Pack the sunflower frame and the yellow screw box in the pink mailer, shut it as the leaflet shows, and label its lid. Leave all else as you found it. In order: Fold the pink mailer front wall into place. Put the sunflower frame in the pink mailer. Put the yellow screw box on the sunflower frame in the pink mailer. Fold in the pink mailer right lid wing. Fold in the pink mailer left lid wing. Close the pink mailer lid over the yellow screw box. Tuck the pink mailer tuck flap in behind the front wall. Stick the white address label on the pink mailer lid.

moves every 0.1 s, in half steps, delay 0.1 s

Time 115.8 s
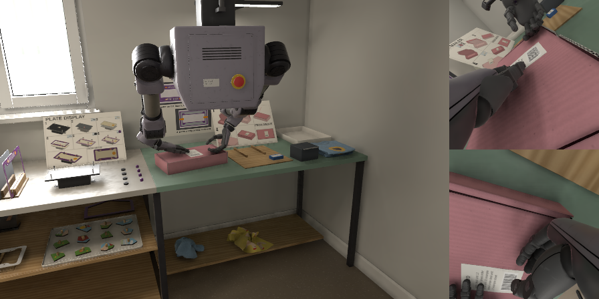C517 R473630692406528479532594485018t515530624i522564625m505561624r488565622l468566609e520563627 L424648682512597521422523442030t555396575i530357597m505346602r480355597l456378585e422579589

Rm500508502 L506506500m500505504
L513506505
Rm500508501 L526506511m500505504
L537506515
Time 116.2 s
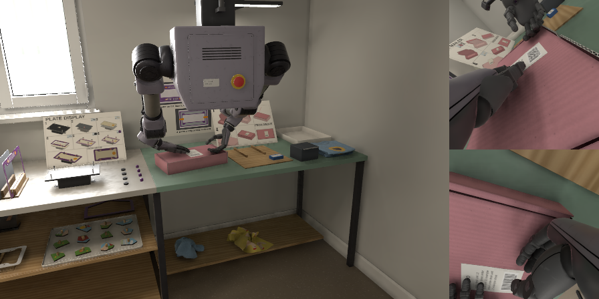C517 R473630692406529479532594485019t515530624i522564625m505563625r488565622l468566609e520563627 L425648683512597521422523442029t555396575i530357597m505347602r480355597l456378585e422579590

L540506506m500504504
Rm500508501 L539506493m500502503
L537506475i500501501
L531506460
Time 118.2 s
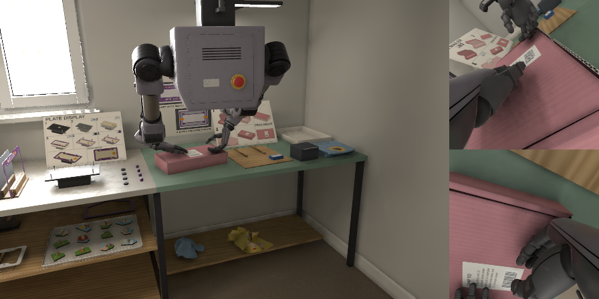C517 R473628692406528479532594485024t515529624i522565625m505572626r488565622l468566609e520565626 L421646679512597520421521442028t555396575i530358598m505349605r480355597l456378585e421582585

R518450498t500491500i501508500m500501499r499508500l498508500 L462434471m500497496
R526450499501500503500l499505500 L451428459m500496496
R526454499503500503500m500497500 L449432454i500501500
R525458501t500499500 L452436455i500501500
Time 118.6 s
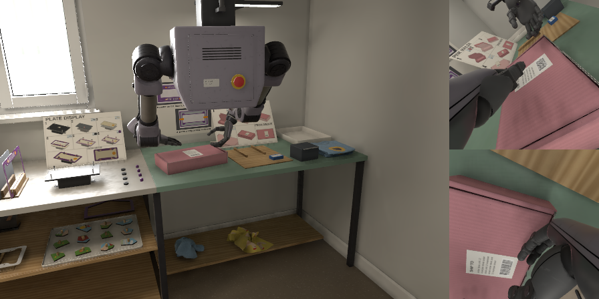C517 R477618691406528480531594487040t515520624i523574625m505576625r487574622l466575609e524571622 L413632674511597520421520442027t555396575i530359600m505348603r480355597l456378585e416586578

R519470500501500503500 L462450465i500501500
R513480500 L476468479i501496495
R506492500 L489486490
R502498501 Li501494493
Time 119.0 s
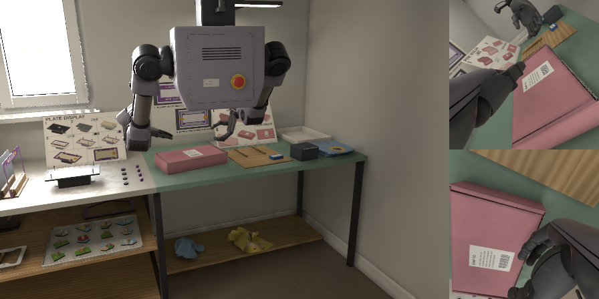C517 R481611691406527480529595489040t515519624i523574625m505575626r487575622l466575609e527573620 L405621666511597520421520442026t555396575i530363604m505347602r480355597l456378585e408587571

hold
hold
Li500501500
hold
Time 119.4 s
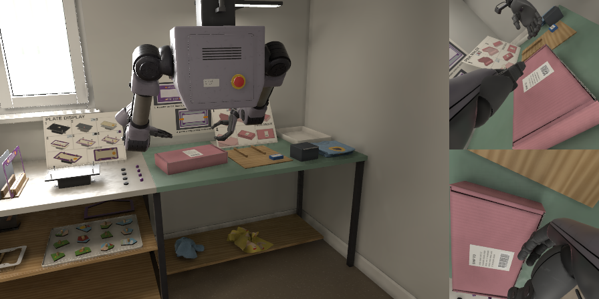C517 R482610691406527480529595488040t515519624i523574625m505575626r487575622l466575609e527573621 L404621666511597519421520442028t555396575i530359600m505347602r480355597l456378585e408587571

hold
Li501495494
hold
hold
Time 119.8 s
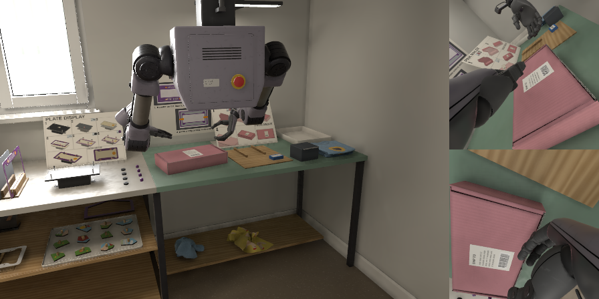C517 R482611691406527480529595488040t515519624i523574625m505575626r487575622l466575609e527573621 L404621666511597519421520442027t555396575i530361602m505347602r480355597l456378585e408587571

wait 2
Li500501500
hold
Li500497496
hold
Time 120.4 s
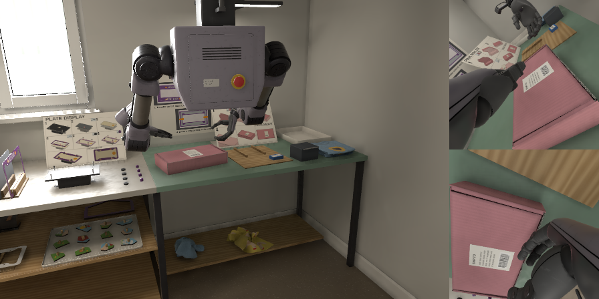C517 R482611691406527480529595488040t515519624i523574625m505575626r487575622l466575609e527573621 L404621666511597519421520442027t555396575i530362603m505347602r480355597l456378585e408587571

hold
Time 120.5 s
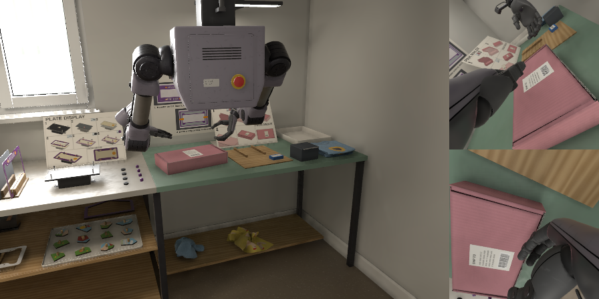C517 R482611691406527480529595488040t515519624i523574625m505575626r487575622l466575609e527573621 L404621666511597519421520442027t555396575i530362603m505347602r480355597l456378585e408587571

hold
hold
hold
Li500501500
Li500497496
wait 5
Li500501500
Li500497496
hold
hold
hold
Li500501500
Li500497496
done
